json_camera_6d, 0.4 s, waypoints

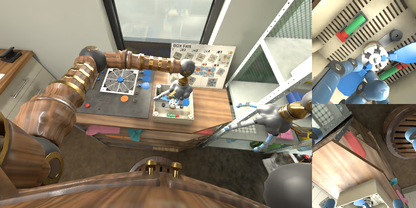R 448 108 638, -14 40 91, -98 8 -18, 195, tips 0 -110 179, 109 0 179, 0 109 179, -109 0 179. L 147 -20 861, 1 54 84, -100 0 1, 106, tips 0 152 152, 15 -1 181, 0 26 114, -15 -1 182. Base. Head 6 60. Camera 821, 0 -49 -87
{"right": {"position": [0.448, 0.108, 0.638], "rotation": [0.145, 0.913, -0.382, -0.980, 0.080, -0.182], "gripper": 0.195, "thumb": [0.000, -0.110, 0.179], "index": [0.109, 0.000, 0.179], "middle": [0.000, 0.109, 0.179], "ring": [-0.109, 0.000, 0.179]}, "left": {"position": [0.147, -0.020, 0.861], "rotation": [-0.004, 0.840, -0.542, -1.000, 0.000, 0.008], "gripper": 0.106, "thumb": [0.000, 0.152, 0.152], "index": [0.015, -0.001, 0.181], "middle": [0.000, 0.026, 0.114], "ring": [-0.015, -0.001, 0.182]}, "base": [0.000, 0.000, 0.000], "head": [0.098, 1.050]}

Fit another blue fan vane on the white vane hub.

{"right": {"position": [0.449, 0.108, 0.638], "rotation": [0.136, 0.914, -0.383, -0.981, 0.071, -0.179], "gripper": 0.195, "thumb": [0.000, -0.110, 0.179], "index": [0.109, 0.000, 0.179], "middle": [0.000, 0.109, 0.179], "ring": [-0.109, 0.000, 0.179]}, "left": {"position": [0.147, -0.015, 0.870], "rotation": [-0.001, 0.840, -0.543, -0.999, -0.023, -0.034], "gripper": 0.106, "thumb": [0.000, 0.154, 0.151], "index": [0.011, -0.001, 0.179], "middle": [0.000, 0.026, 0.114], "ring": [-0.010, 0.000, 0.179]}, "base": [0.000, 0.000, 0.000], "head": [0.096, 1.050]}
